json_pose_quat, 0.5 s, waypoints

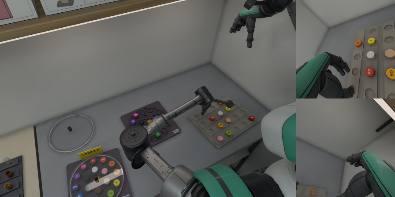R 570 -133 424, 0 0 -100, 100 0 0, 96, tips 15 -12 123, 21 106 124, 4 106 125, -13 107 122, -28 104 102. L 514 -19 75, 0 1 -100, -81 59 1, 34, tips 15 -22 124, 24 -72 125, 6 -71 125, -10 -40 66, -21 -39 60. Base. Camera -14 377 821, 66 -14 -73, -24 -97 -3
{"right": {"position": [0.570, -0.133, 0.424], "rotation": [0.000, 0.707, 0.707, -0.001], "gripper": 0.096, "thumb": [0.015, -0.012, 0.123], "index": [0.021, 0.106, 0.124], "middle": [0.004, 0.106, 0.125], "ring": [-0.013, 0.107, 0.122], "little": [-0.028, 0.104, 0.102]}, "left": {"position": [0.514, -0.019, 0.075], "rotation": [0.002, -0.451, 0.892, 0.005], "gripper": 0.034, "thumb": [0.015, -0.022, 0.124], "index": [0.024, -0.072, 0.125], "middle": [0.006, -0.071, 0.125], "ring": [-0.010, -0.040, 0.066], "little": [-0.021, -0.039, 0.060]}, "base": [0.000, 0.000, 0.000]}

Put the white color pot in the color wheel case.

{"left": {"position": [0.501, -0.113, 0.051], "rotation": [0.001, -0.425, 0.905, 0.003], "ring": [-0.010, -0.041, 0.066], "little": [-0.022, -0.039, 0.059]}}
